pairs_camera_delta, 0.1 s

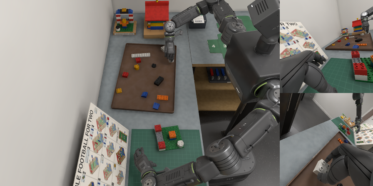R 201 -222 1466, 4 61 79, 3 79 -61, 16, tips 13 18 104, 13 57 105, 6 36 61, -8 34 54, -18 32 50. L 38 299 1063, 24 6 97, 68 71 -21, 81, tips 13 10 103, 18 -89 104, 3 -90 105, -11 -90 102, -24 -88 86. Base. Camera 1093, -5 -61 -79

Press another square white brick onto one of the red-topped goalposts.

R: position x=-11 y=+42 z=-47 rotation rx=+0.4 ry=+5.5 rz=+7.1 grip=-16 thumb thumb_x=+4 thumb_y=+30 thumb_z=-11 index index_x=+4 index_y=-28 index_z=-12 middle middle_x=+0 middle_y=+0 middle_z=-3 ring ring_x=+0 ring_y=+0 ring_z=-2 little little_x=+1 little_y=+0 little_z=-2 | L: position x=+0 y=+1 z=+0 rotation rx=+0.1 ry=+0.0 rz=+0.0 thumb thumb_x=+0 thumb_y=+0 thumb_z=+0 index index_x=+0 index_y=+0 index_z=+0 | base forward=+0 left=+0 turn_left=+0.0
